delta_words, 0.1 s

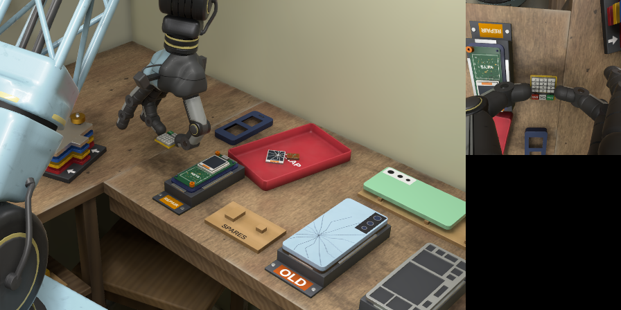R -102 746 1235, -12 99 -8, -72 -3 69, 32, tips 0 -29 158, 30 100 174, 0 26 160, -30 102 173. Camera 806, 1 53 85, 100 -2 0

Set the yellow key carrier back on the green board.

R right 24 up 3 near 41 close 15t500503499i500500500m500495498r500498501
